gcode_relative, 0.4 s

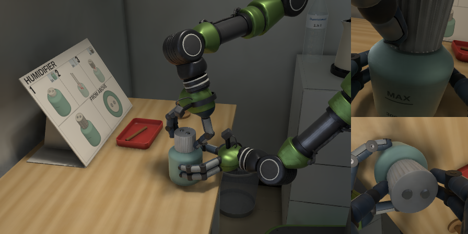R 507 126 125, 26 -15 -95, 84 -45 30, 49, tips 0 -33 145, 12 33 146, -12 34 147. L 509 124 55, 99 -4 -10, -4 -100 0, 82, tips 0 50 145, 12 -49 145, -12 -49 145. Base. Camera 475 941 589, 6 -89 -44, -100 -5 -4

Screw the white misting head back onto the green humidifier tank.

T1 G91 G1 X0.4 Y1.0 Z-0.4 A0.1 B0.0 C-31.2 S33.8
T2 G91 G1 X0.0 Y0.0 Z0.0 A0.0 B0.0 C0.0 S67.3
